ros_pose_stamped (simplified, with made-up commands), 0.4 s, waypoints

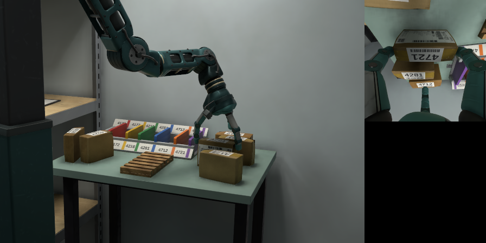R 538 -168 91, 27 4 -96, 33 93 14, 136, tips 0 -77 153, 66 38 152, -66 38 152. Base. Camera -704 -906 455, 79 57 -22, 59 -81 2
pose: {position: {x: 0.5376, y: -0.1677, z: 0.0915}, orientation: {x: 0.176, y: 0.975, z: 0.046, w: 0.129}}
gripper: {position: 0.1362}
thumb: {thumb_x: 0.0000, thumb_y: -0.0771, thumb_z: 0.1527}
index: {index_x: 0.0660, index_y: 0.0381, index_z: 0.1523}
middle: {middle_x: -0.0657, middle_y: 0.0379, middle_z: 0.1524}
base: {forward: 0.0000, left: 0.0000, turn_left: 0.000}

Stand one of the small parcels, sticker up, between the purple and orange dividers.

pose: {position: {x: 0.5378, y: -0.1678, z: 0.0915}, orientation: {x: 0.176, y: 0.975, z: 0.046, w: 0.129}}
gripper: {position: 0.1062}
thumb: {thumb_x: 0.0000, thumb_y: -0.0666, thumb_z: 0.1547}
index: {index_x: 0.0506, index_y: 0.0289, index_z: 0.1554}
middle: {middle_x: -0.0512, middle_y: 0.0296, middle_z: 0.1556}
